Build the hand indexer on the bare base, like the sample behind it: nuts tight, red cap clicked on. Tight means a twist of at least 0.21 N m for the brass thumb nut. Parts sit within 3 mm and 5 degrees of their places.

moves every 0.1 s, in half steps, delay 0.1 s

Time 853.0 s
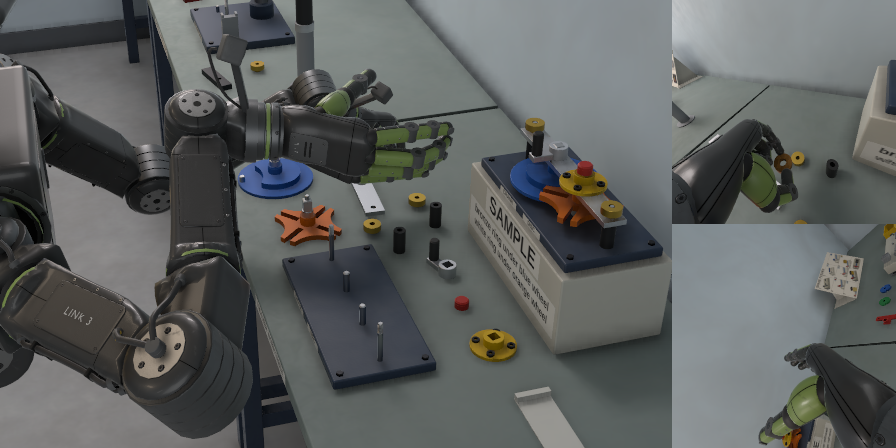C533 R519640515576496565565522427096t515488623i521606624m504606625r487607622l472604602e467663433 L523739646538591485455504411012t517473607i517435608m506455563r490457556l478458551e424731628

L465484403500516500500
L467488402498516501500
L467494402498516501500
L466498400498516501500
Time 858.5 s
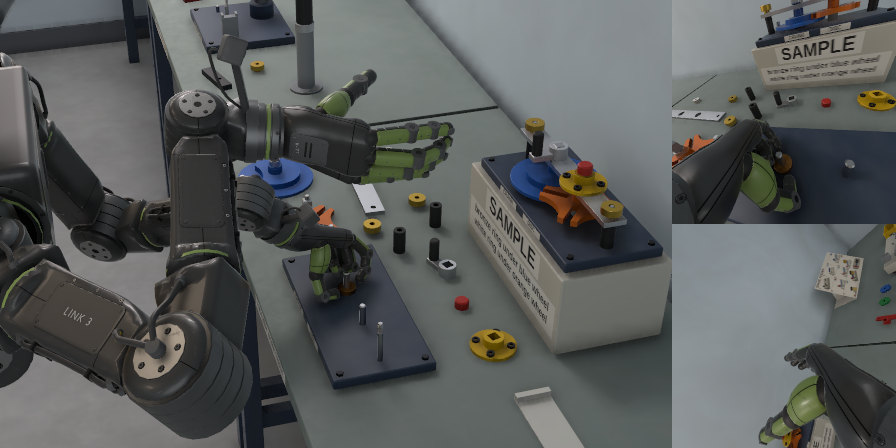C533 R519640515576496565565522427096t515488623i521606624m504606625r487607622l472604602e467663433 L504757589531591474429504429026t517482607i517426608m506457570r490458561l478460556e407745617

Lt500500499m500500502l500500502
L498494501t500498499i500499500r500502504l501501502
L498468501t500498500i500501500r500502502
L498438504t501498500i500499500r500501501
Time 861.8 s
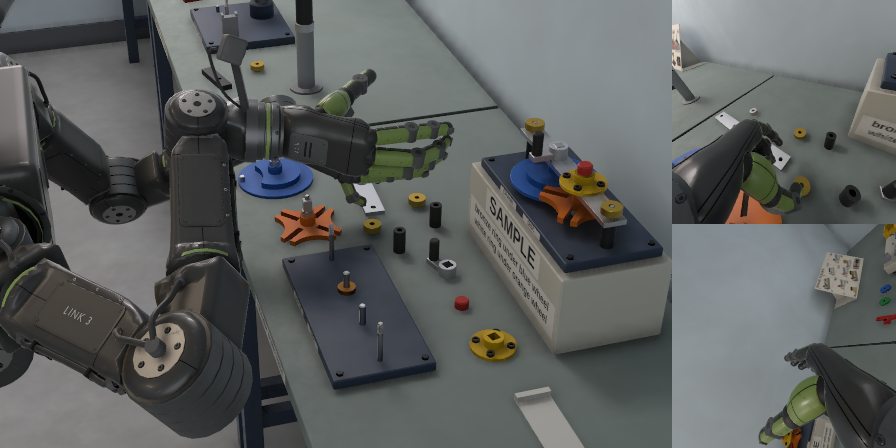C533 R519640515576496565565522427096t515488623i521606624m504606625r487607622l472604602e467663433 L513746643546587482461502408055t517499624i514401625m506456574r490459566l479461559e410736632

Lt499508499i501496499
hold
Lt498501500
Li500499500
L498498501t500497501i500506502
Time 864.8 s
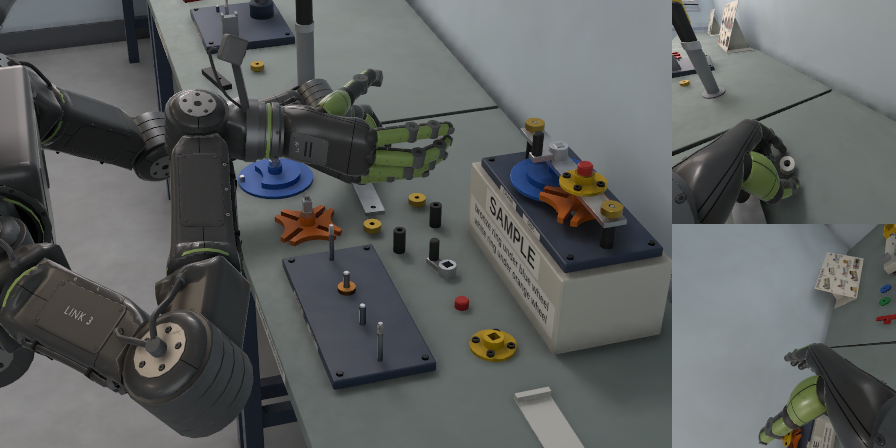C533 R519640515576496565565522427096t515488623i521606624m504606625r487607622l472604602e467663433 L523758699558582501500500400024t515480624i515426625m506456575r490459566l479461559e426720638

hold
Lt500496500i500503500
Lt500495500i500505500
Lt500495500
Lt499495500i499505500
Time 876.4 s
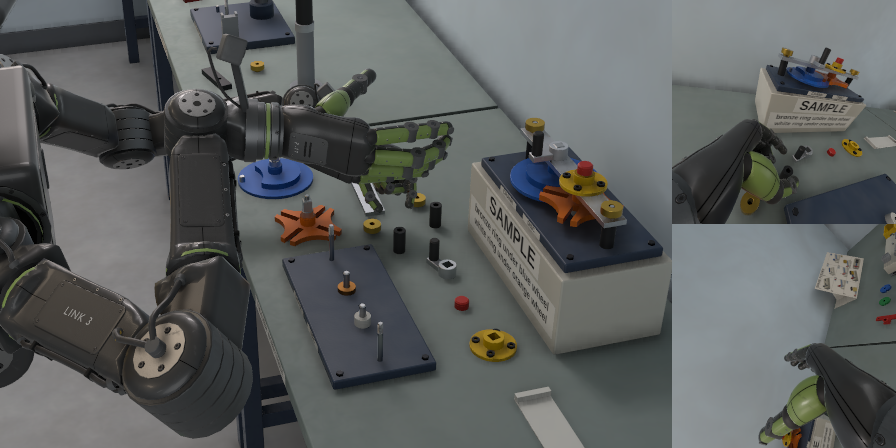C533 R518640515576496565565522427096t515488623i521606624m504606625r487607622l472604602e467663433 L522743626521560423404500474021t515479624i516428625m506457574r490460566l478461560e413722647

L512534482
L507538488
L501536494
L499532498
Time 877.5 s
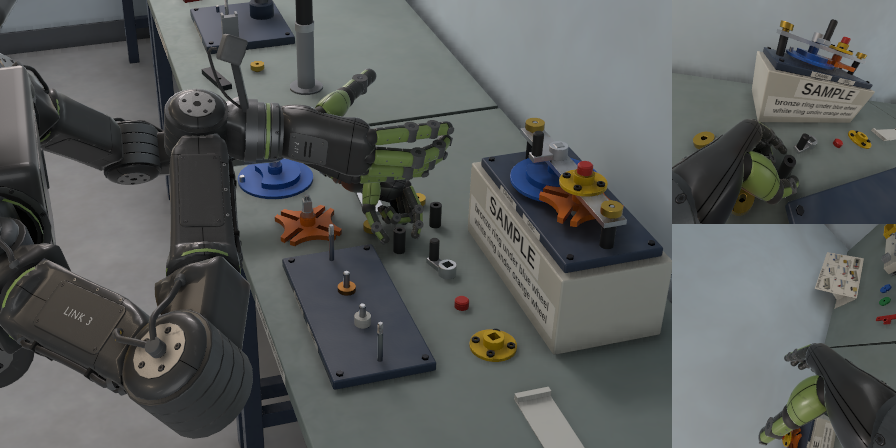C533 R519640515576496565565522427096t515488623i521606624m504606625r487607622l472604602e467663433 L524754623521561423403500474021t515479624i516428625m506457574r490460566l478461560e416725642

L498496501
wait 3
Lt500496500i500504500
hold
Li499504500
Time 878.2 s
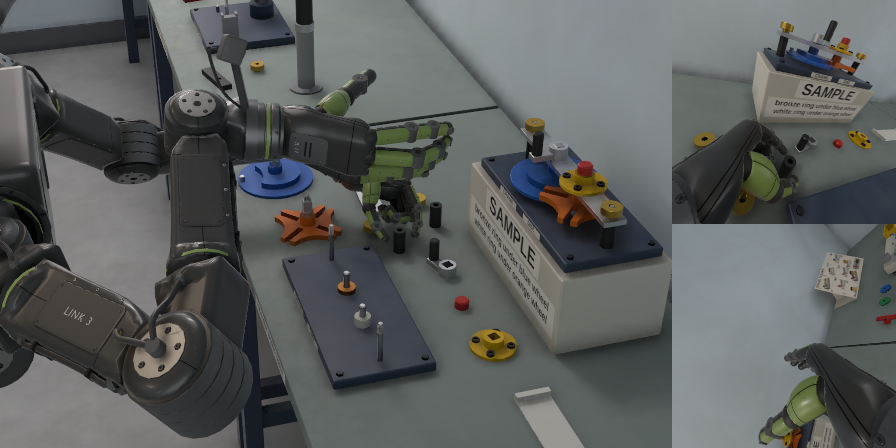C533 R519640515576496565565522427096t515488623i521606624m504606625r487607622l472604602e467663433 L524754623521561423403500474017t516476624i516430625m506457574r490460566l478461560e416725642

Lt499497500i499504500
Lt500497500i500504500
Li500505500
Lt500497500i500505500
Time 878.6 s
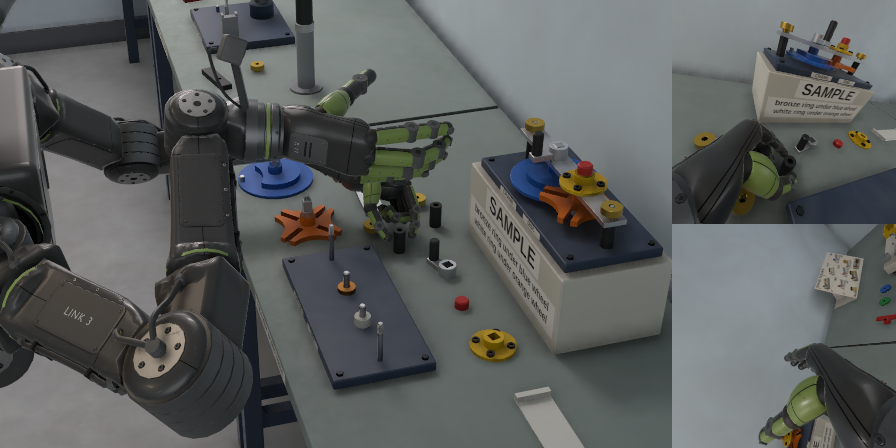C533 R519640515576496565565522427096t515488623i521606624m504606625r487607622l472604602e467663433 L524754623521561423403500474012t515473624i515435625m506457574r490460566l478461560e416725642

Lt500497500i500505500
Lt500497500i501505500
Lt500496500i501505500
Lt500499500i501503499
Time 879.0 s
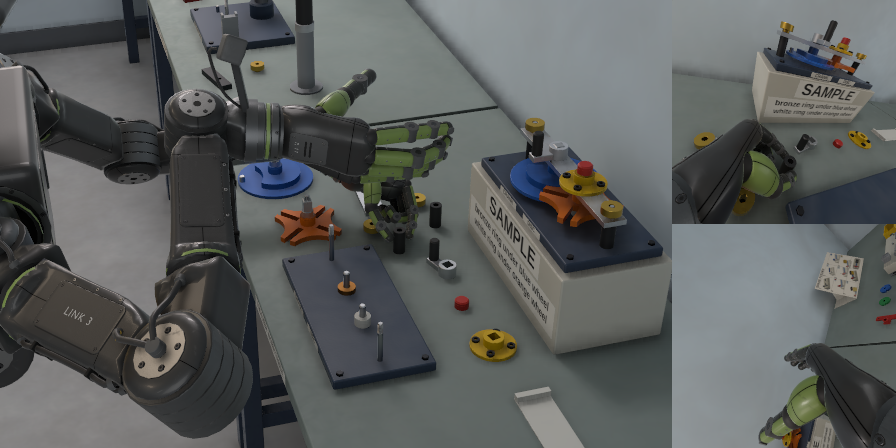C533 R519640515576496565565522427096t515488623i521606624m504606625r487607622l472604602e467663433 L524754623521561423403500474008t515471624i516439626m506457574r490460566l478461560e416725642

Lt500493498i501507497m500500498r500499498l500500499
Lt501488496i502512495m500500497r500500497l501500497
Lt501486496i502513496m500500497
Lm500500497r500500497l501499497
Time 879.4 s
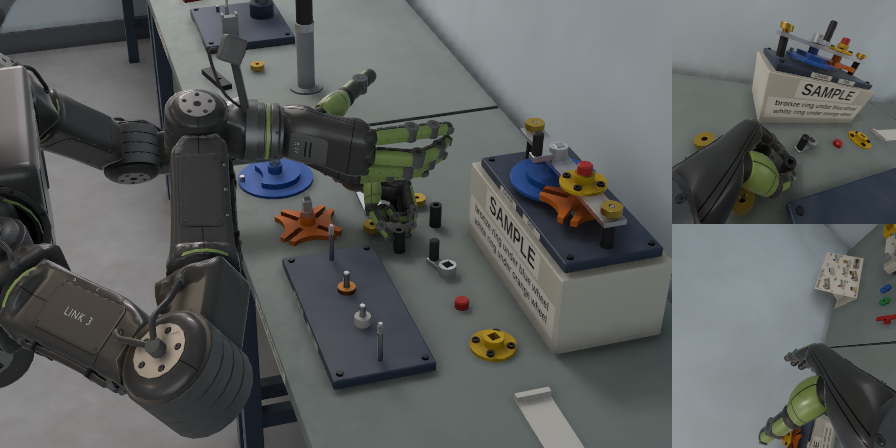C533 R519640515576496565565522427096t515488623i521606624m504606625r487607622l472604602e467663433 L524754623521561423403500474006t515470624i516440625m506457572r490460564l479461558e416725642

Lm500500497r500500497l501500497
Lt502487496m500500497
Lm500500497r500500497l500500498
hold
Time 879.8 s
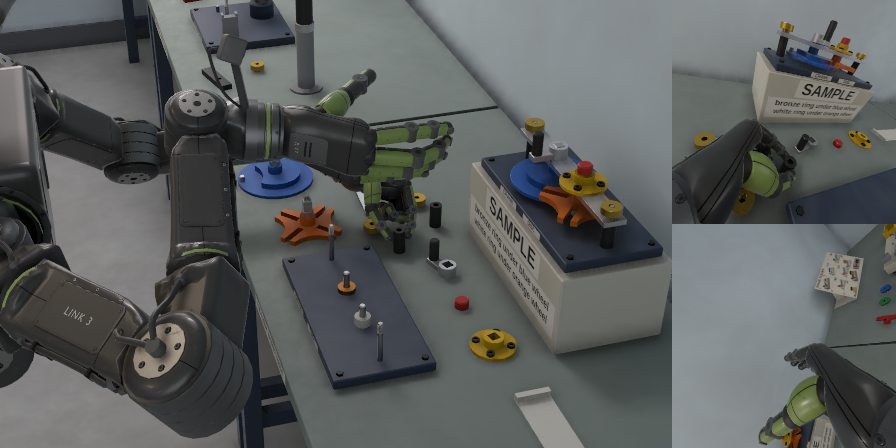C533 R519640515576496565565522427096t515488623i521606624m504606625r487607622l472604602e467663433 L524754623521561423403500474006t515469624i516440625m507456568r490460560l479461554e416725642

L496480498499498498500m500500497r500499497l500500498
L493450497499496498500
L481432496500488500500m500500497r500499498l500499498
L463432489501476502500
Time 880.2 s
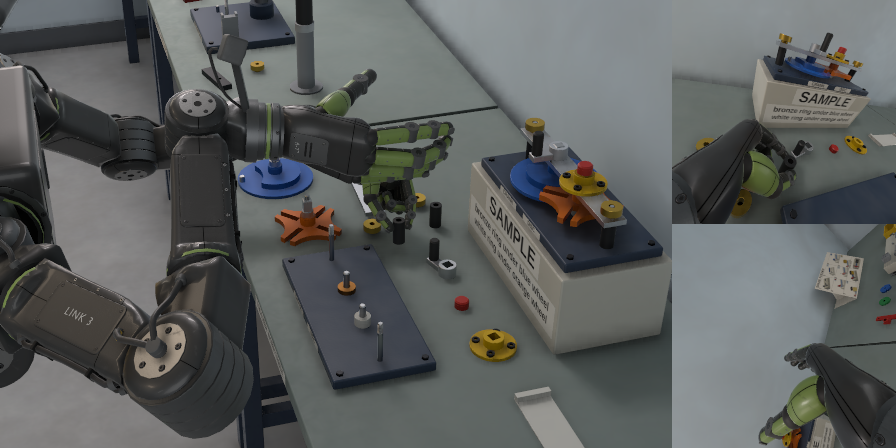C533 R519640515576496565565522427096t515488623i521606624m504606625r487607622l472604602e467663433 L523745623525560424405500469006t515469624i516440626m507456565r490459557l479460552e412724646

L444442478501468502500
L428448469499464498500i501513495m500499498r500499499l500499499
L421456462497464499500
L418464462497464499500
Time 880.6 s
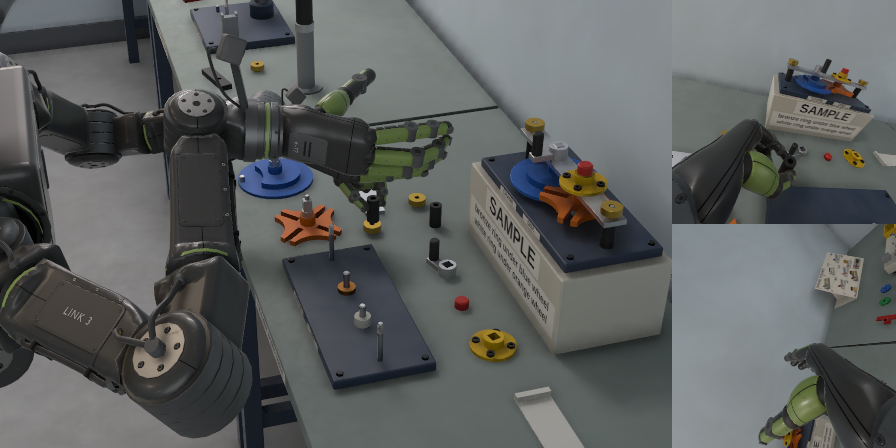C533 R518640515575496565565522427096t515488623i521606624m504606625r487607622l472604602e467663433 L509734617543560433416501446006t515469624i516440625m507455563r490458556l478459551e394725652

L426476466499466498500r499498499
L441490475500472500500
L463500484498482501500
L485502493
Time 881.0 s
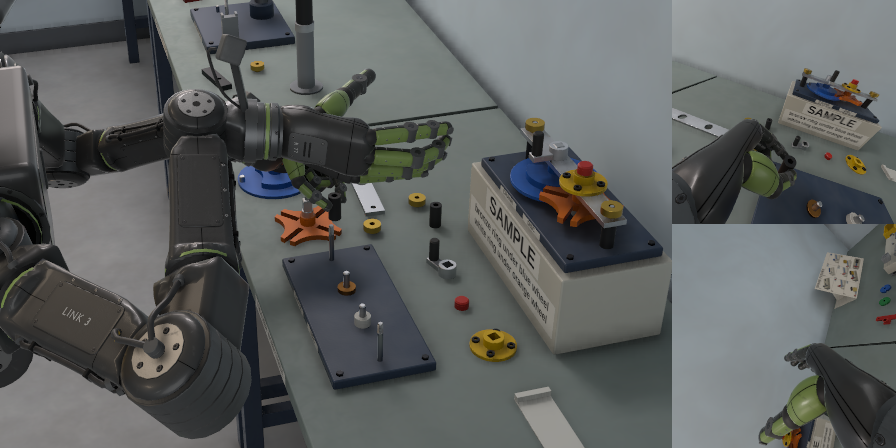C533 R519640515576496565565522427096t515488623i521606624m504606625r487607622l472604602e467663434 L496731612557560443429501430006t516470624i516440625m507455562r490457556l478458551e385732647

hold
hold
L497498499
L496500498
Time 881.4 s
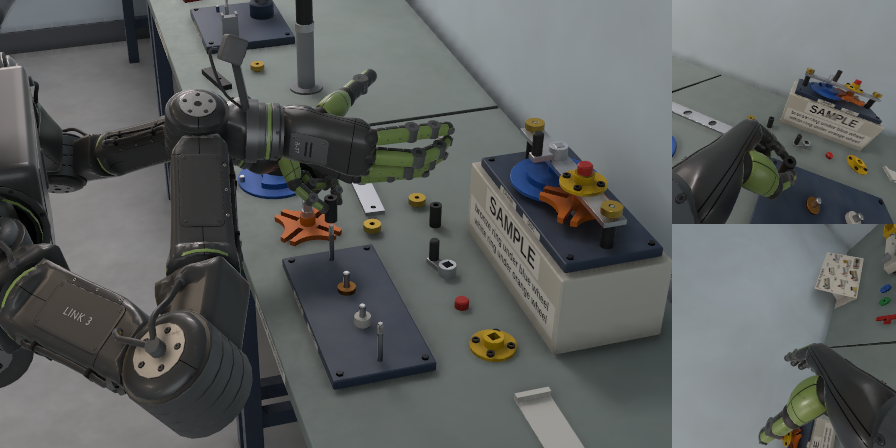C533 R519640515576496565565522427096t515488623i521606624m504606625r487607622l472604602e468663434 L496731611557560443429500429006t516470624i516440625m507455562r490457556l478458551e385732647

L496504498503500501500
L499508498
L500510500
L500510500
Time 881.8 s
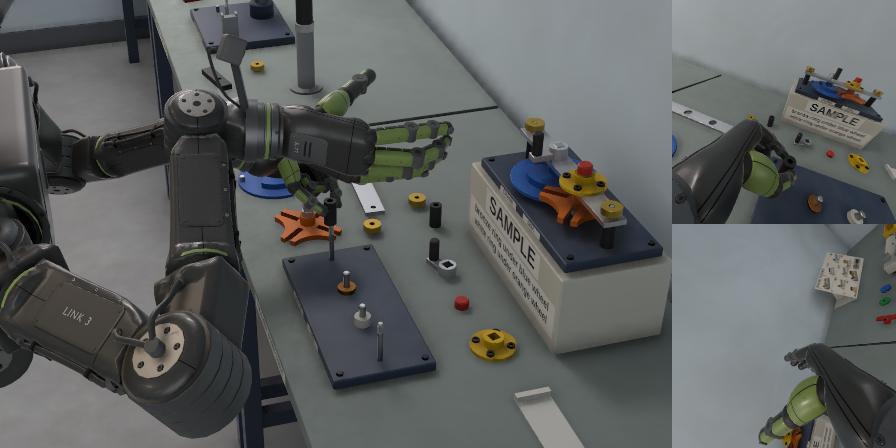C533 R519640515576496565565522427096t515488623i521606624m504606625r487607622l472604602e467663434 L496733611557560444429501430006t516470624i516440625m507455562r490457556l478458551e384733646

L497508499
L497508499
L498508501
L498510501
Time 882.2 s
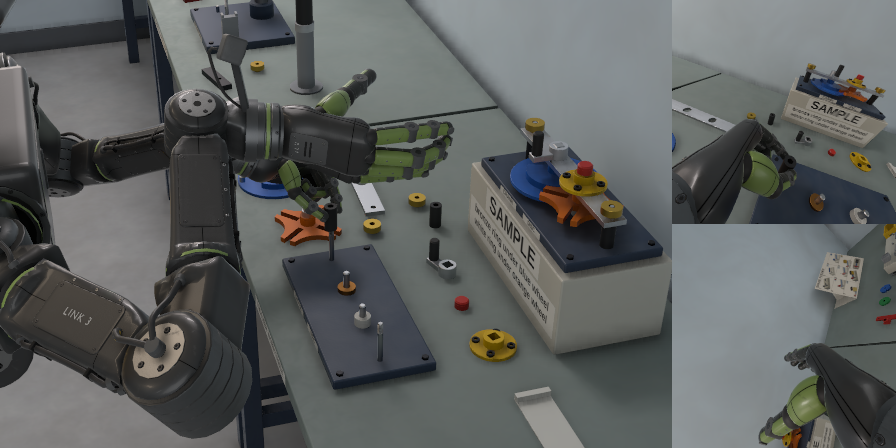C533 R519640515576496565565522427096t515488623i521606624m504606625r487607622l472604602e467663434 L496735611557560444429501429006t516470624i516440625m507455562r490457556l478458551e383733646

L497510499
L499508498501500502500
L499508498
L497508499
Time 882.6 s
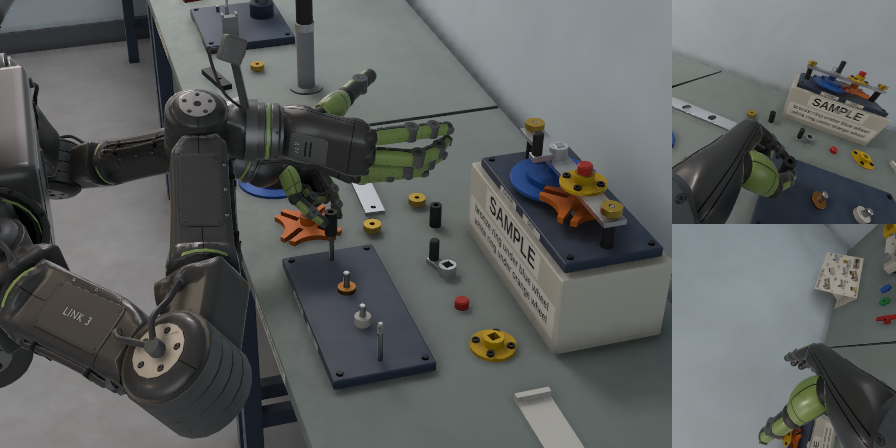C533 R519640515576496565565522427096t515488623i521606624m504606625r487607622l472604602e467663434 L496738611556561444429501430006t516470624i516440625m507455562r490457556l478458551e383734645

L497510499
L498508501
L498508501
L497508499
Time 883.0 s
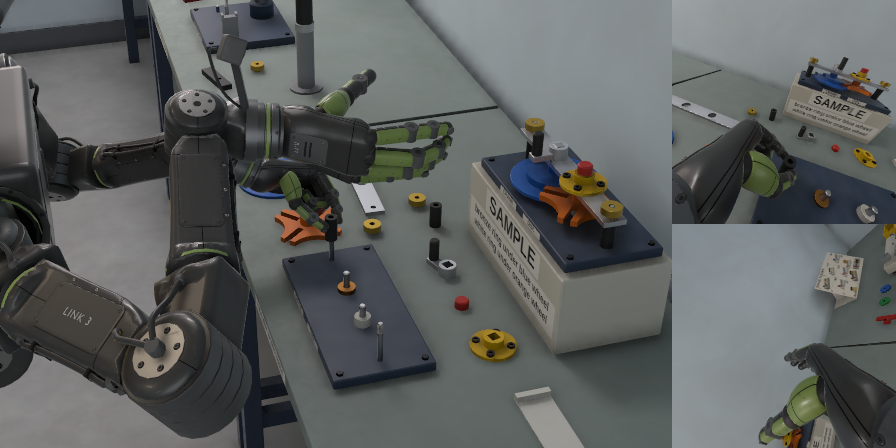C533 R519640515576496565565522427096t515488623i521606624m504606625r487607622l472604602e467663434 L496740611556561444429501430006t516470624i516440625m507455562r490457556l478458551e382735644

L497510499
L497510499
L497508499
L497508499
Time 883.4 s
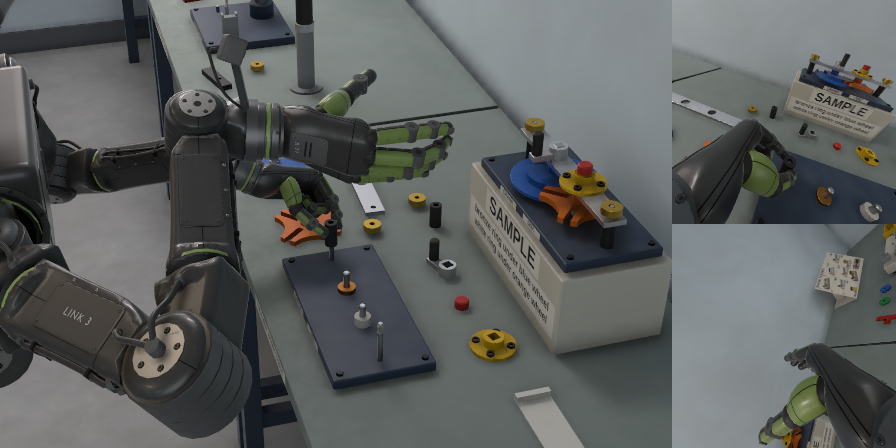C533 R519640515576496565565522427096t515488623i521606624m504606625r487607622l472604602e467663434 L496742611556561444429501430006t516469624i516440625m507455562r490457556l478458551e381735643

L498508501
L500508500
L499508498
L497508499
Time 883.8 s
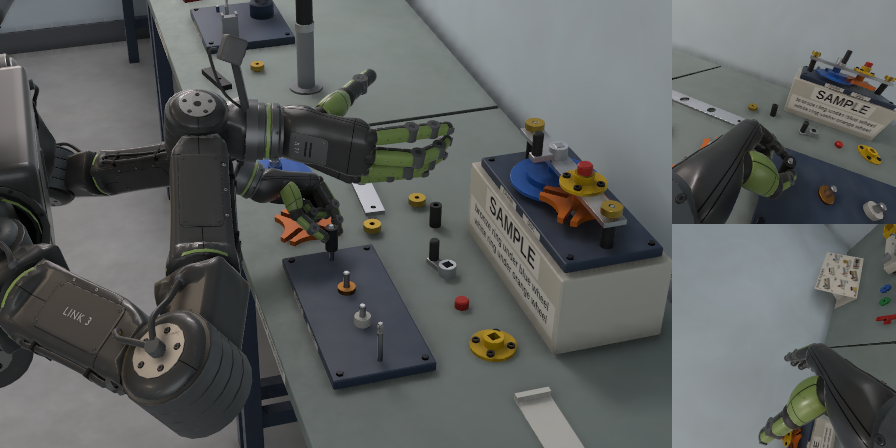C533 R519640515576496565565522427096t515488623i521606624m504606625r487607622l472604602e467663434 L496745611556561444429501430006t516469624i516440625m507455562r490457556l478458551e381736643

L496510501
L498510501
L498508501
L497508499
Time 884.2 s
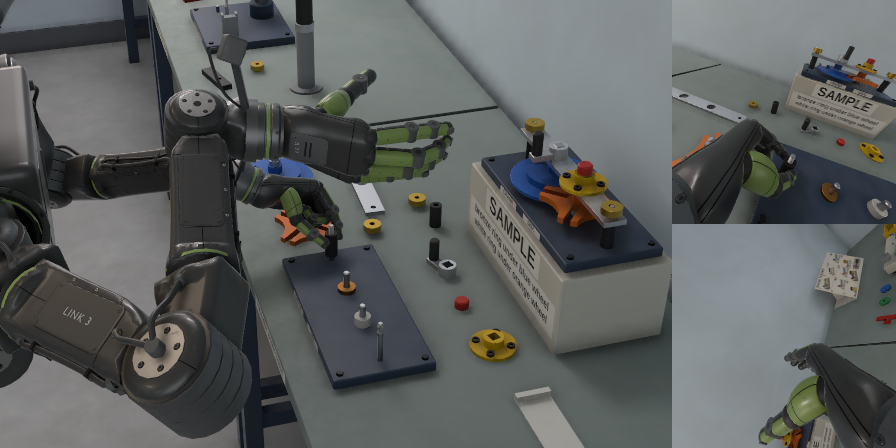C533 R519640515576496565565522427096t515488623i521606624m504606625r487607622l472604602e467663434 L496747611556561444429501430006t516469624i516440625m507455562r490457556l478458551e380736642

L497508499
L497508499
L498508501
L500506500
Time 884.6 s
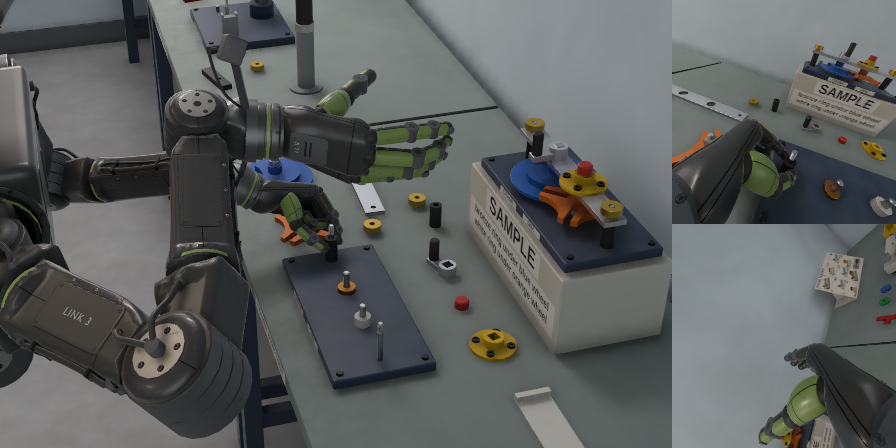C533 R519640515576496565565522427096t515488623i521606624m504606625r487607622l472604602e467663434 L496749611556561444429501430006t516469624i516440625m507455562r490457556l478458551e379737641

hold
L497502499
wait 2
Lt501493498i501506498
L497500499t499500500i500500501
L497498499t500502500i500498500
Lt500504500i500496500
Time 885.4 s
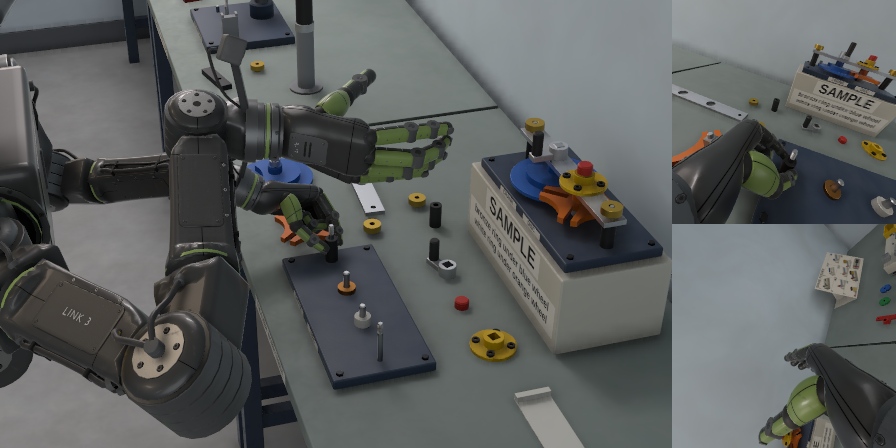C533 R519640515576496565565522427096t515488623i521606624m504606625r487607622l472604602e467663434 L496750611556561444429501430007t516470624i516440625m507455562r490457556l478458551e379737641

L500496500t500506500i500493499m500500502r500501502l500501501
Lt499506500i499492499m500501507r501504503l501503503
Lt499502500i499495500m500501506r500501505l501502505
L497498499m500500506r500501504
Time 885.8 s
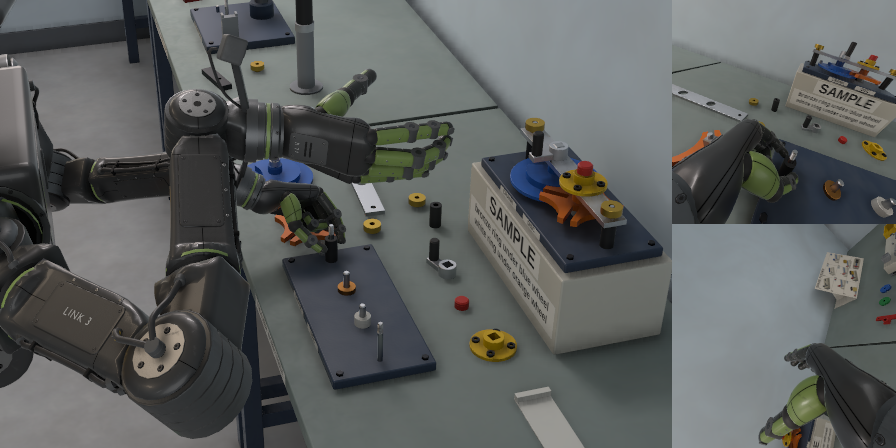C533 R519640515576496565565522427096t515488623i521606624m504606625r487607622l472604602e467663434 L496749611556561444429501430016t516476624i515433625m507456565r490458557l478460552e379737641

L497492499t499502501i500497501m500500505r500500507
L497464499m499500505r500501505l500499503
L502436503499498498500t500502500r500500504
L522432519499490498500l500500502
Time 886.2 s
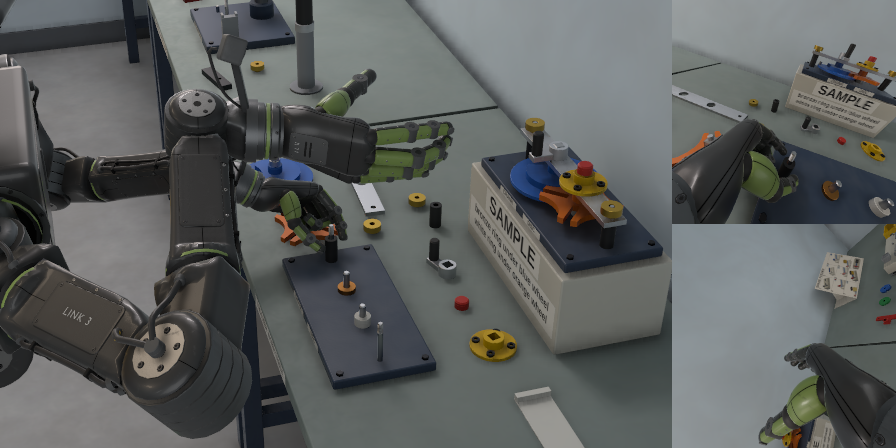C533 R519640515576496565565522427096t515488623i521606624m504606625r487607622l472604602e467663434 L496746611556561444429501429020t515478625i515428626m507457572r490460564l478461556e380737642

L548442538499480498500m500500501l500500501e560498495
L567462551499472498500e571502483
L574480556498470497500l501500501e574506474
L577492559498468497500e572508468
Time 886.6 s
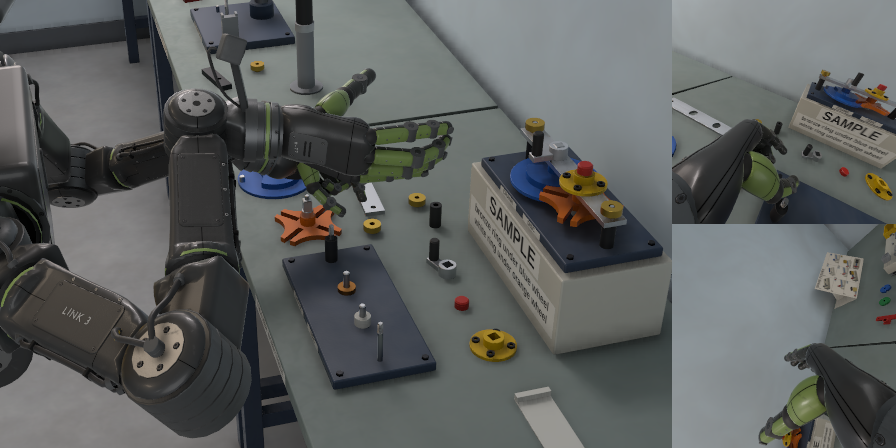C533 R519640515576496565565522427096t515488623i521606624m504606625r487607622l472604602e468663434 L508734621566560453442501419021t515478624i515428626m506457574r490459566l478460558e396736640

L577500559498468497500
L576510557498470497500l500501501
L572522555498470497500
L558530545501472497500
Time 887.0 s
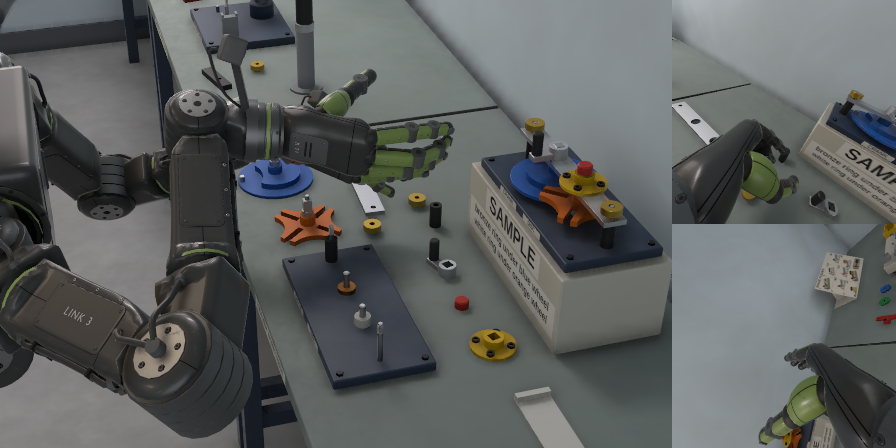C533 R519640515576496565565522427096t515488623i521606624m504606625r487607622l472604602e467663434 L527735634576557468461500408021t515478624i515428626m506457574r490459566l479461560e411737631

L540532531501478497500
L520522515
L503506505500496500500
hold
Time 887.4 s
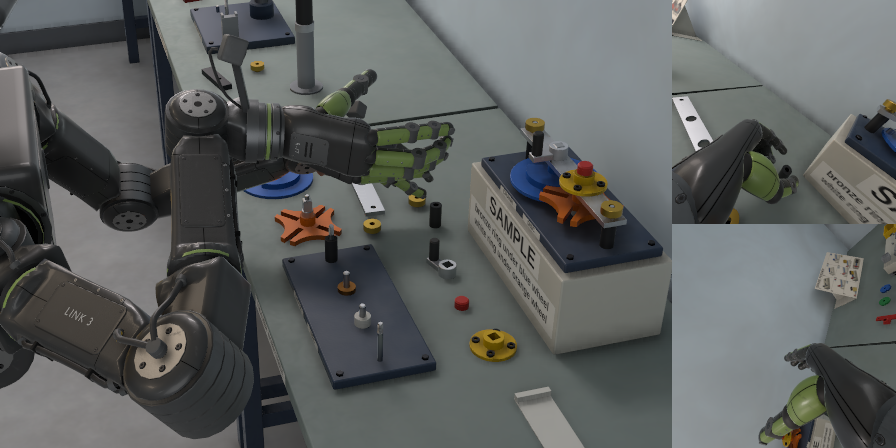C533 R519640515576496565565522427096t515488623i521606624m504606625r487607622l472604602e467663433 L535741640580556478473500404021t515478624i515428626m506457574r490459566l479461560e416737627

L497498499
hold
hold
L498500501
hold
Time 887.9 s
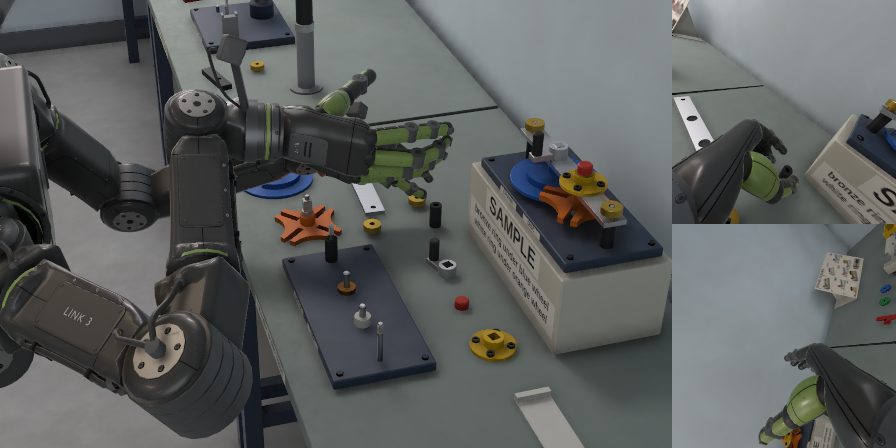C533 R519640515576496565565522427096t515488623i521606624m504606625r487607622l472604602e467663433 L535741640580557478474500404021t515478624i515428626m506457574r490459566l479461560e416737626

L498500501
hold
hold
hold
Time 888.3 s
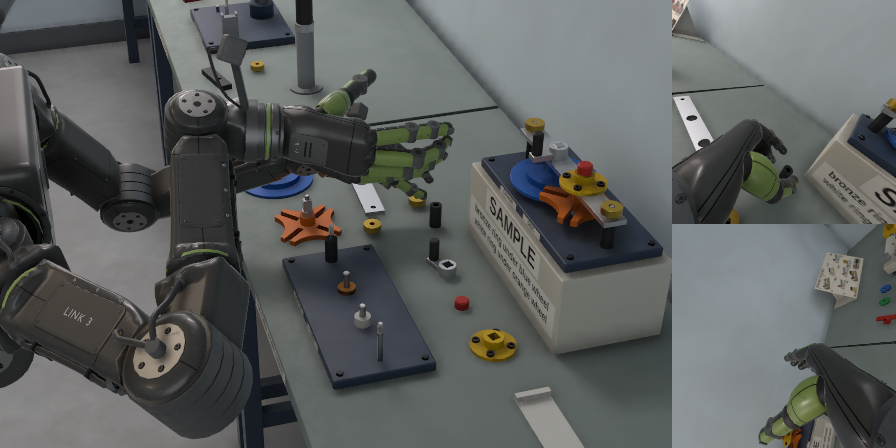C533 R519640515576496565565522427096t515488623i521606624m504606625r487607622l472604602e467663433 L535741640580557478474500404021t515478624i515428626m506457574r490459566l479461560e416737626

L510510500
L521524503502500499500
L519534504e513494494
L512536504
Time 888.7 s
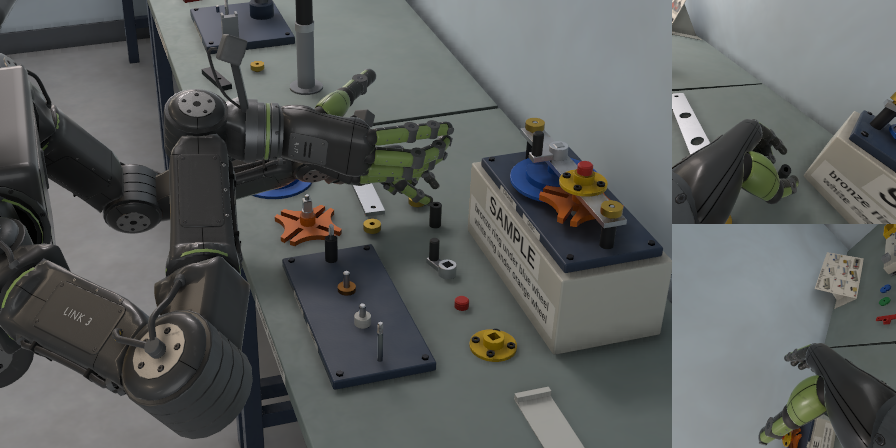C533 R519640515576496565565522427096t515488623i521606624m504606625r487607622l472604602e467663433 L538746640580557478473501404021t515478624i515428626m506457574r490459566l479461560e418736625

L505536504
L500532500
L497518499
hold
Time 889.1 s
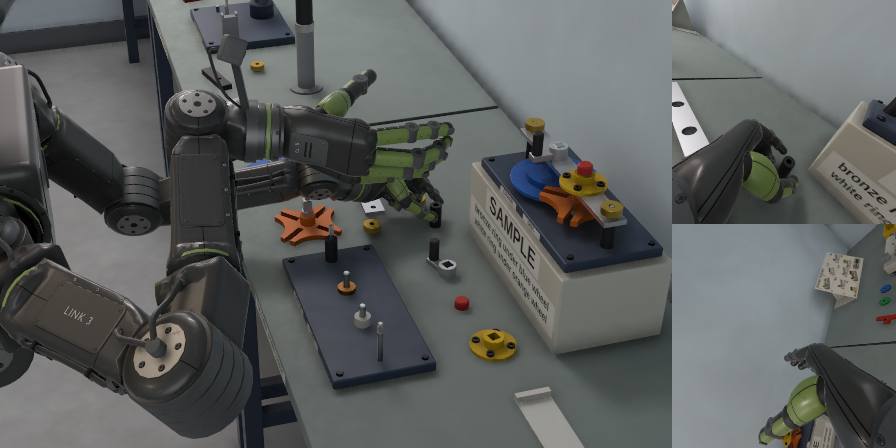C533 R519640515576496565565522427096t515488623i521606624m504606625r487607622l472604602e467663433 L539753640580556479473501404021t515478624i515428626m506457574r490459566l479461560e418737623

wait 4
L497496502
hold
hold
hold
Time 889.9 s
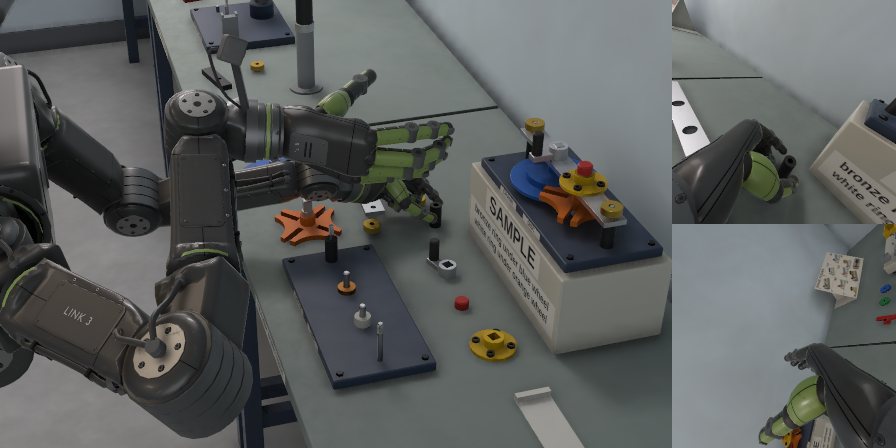C533 R519640515576496565565522427096t515488623i521606624m504606625r487607622l472604602e467663433 L539753641580556479473501404021t515478624i515428626m506457574r490459566l479461560e418737623

Lt500496500i500506499
hold
Lt500496500i500506500
Lt500497500i500504500
Lt500497500i500504500
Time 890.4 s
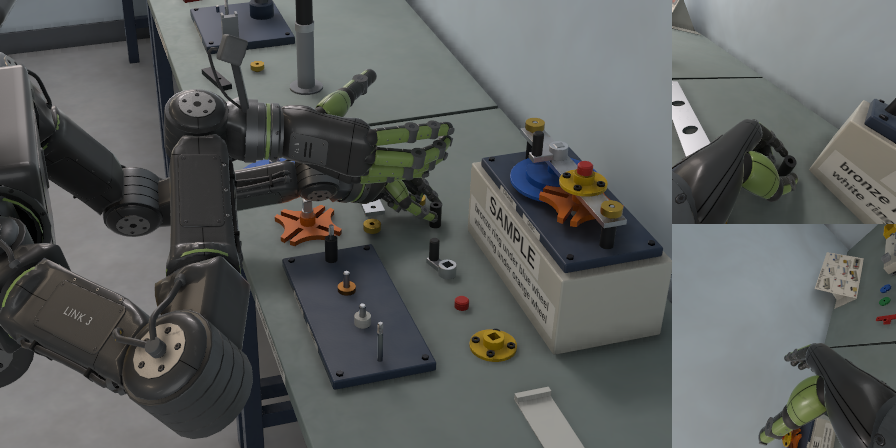C533 R519640515576496565565522427096t515488623i521606624m504606625r487607622l472604602e467663433 L539753641580556479473501404014t515474624i515434625m506457574r490459566l479461560e418737623

Lt500497500i500505500
Lt500496500i500504500
Li500505500
Lt500496500i501505500
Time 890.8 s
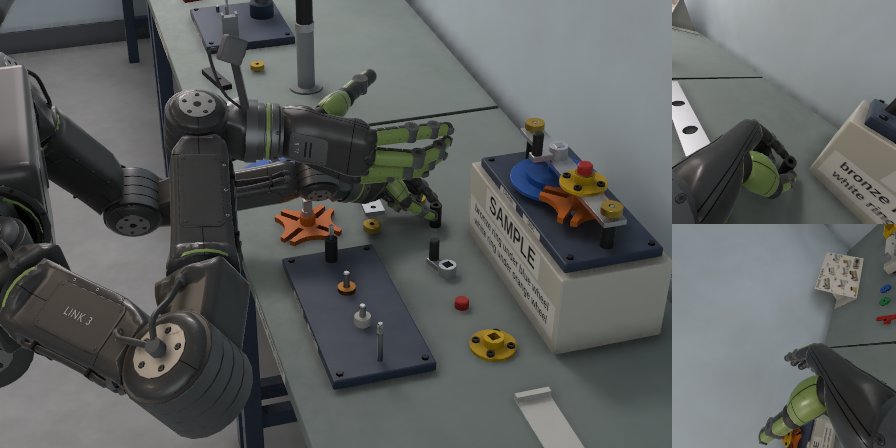C533 R519640515576496565565522427096t515488623i521606624m504606625r487607622l472604602e467663433 L539753641580556479473501404008t515471624i515438626m506457574r490459566l479461560e418737623

Lt500498499i501504499
Lt500492498i501508497m500500498r500500498l500499498
Lt501487496i502513495m500500497r500500497l501500497
Lt501486496l501499497
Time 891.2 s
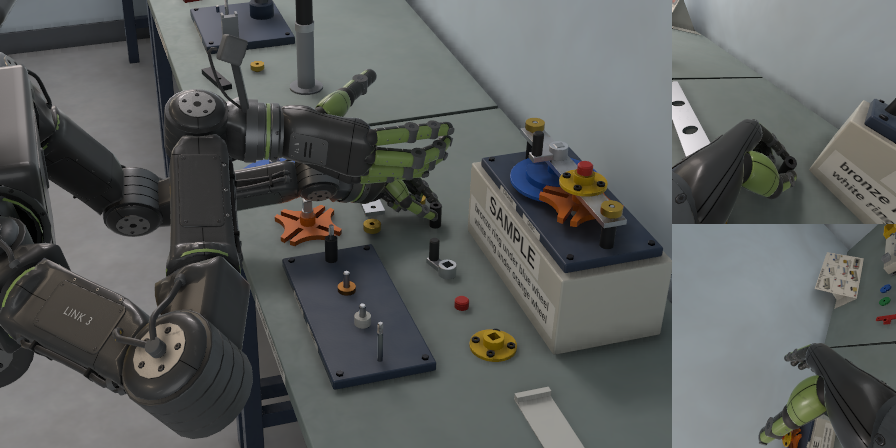C533 R519640515576496565565522427096t515488623i521606624m504606625r487607622l472604602e467663433 L539753641580556479473501404007t515471624i516440625m506456573r490459565l478461559e418737623

Lt502485496i502513496m500500497r500500497l501499497
Lm500500497r500500497
Lm500500497l500500498
Lm500500497r500500497l500500498
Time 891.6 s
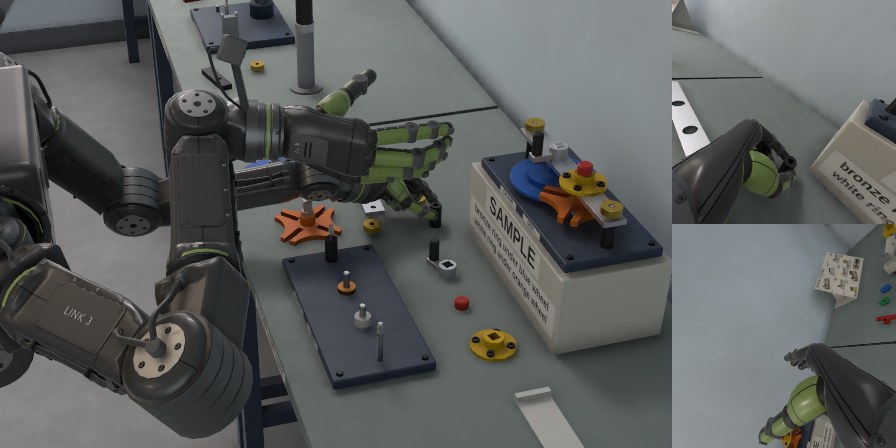C533 R519640515576496565565522427096t515488623i521606624m504606625r487607622l472604602e467663433 L539753641580556479473501404006t515469624i516440626m506456569r490460561l479460555e418737623

L495482493
L493456483500502500500m500500497r500499497l500499498
L488440462500504500500
L482440438500506500500m500500497r500499498l500499498e497506495
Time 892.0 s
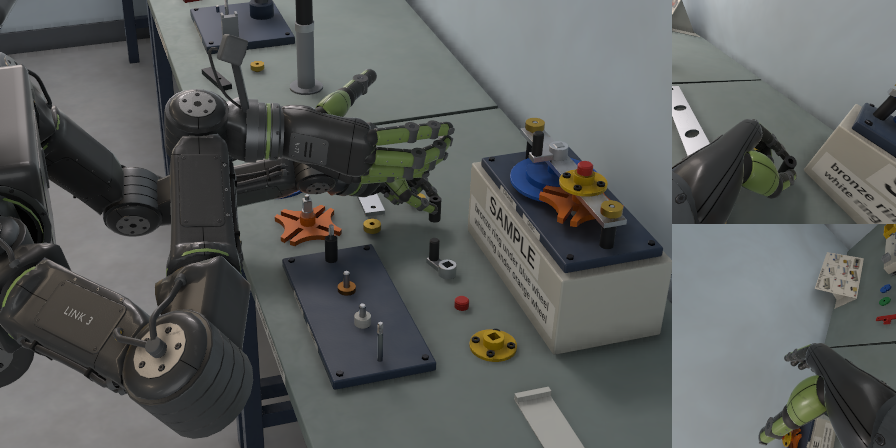C533 R519640515576496565565522427096t515488623i521606624m504606625r487607622l472604602e467663433 L538747638580556478473501404006t515469624i516440626m506456566r490459558l478459553e418737624

L475450418500508500500e494510487
L473460412500508500500e494514477
L474466409500508500500m500499498r499499499e497514471
L472472405500508500500e498508482
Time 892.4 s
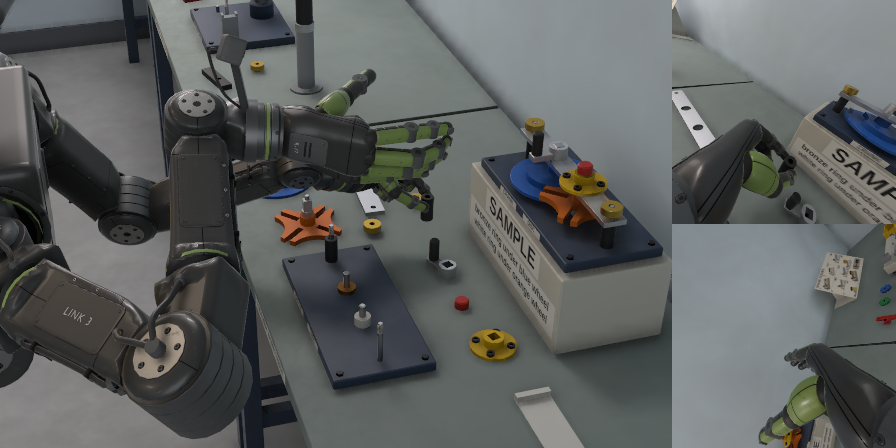C533 R519640515576496565565522427096t515488623i521606624m504606625r487607622l472604602e467663433 L532736617578556473467501406006t515469624i516440626m506456564r490458557l478459552e417740619

L472476405500508500500e500502493
L473480407500508500500e505500497
L472482405499508498500e509496496
L472486405500508500500e514492500
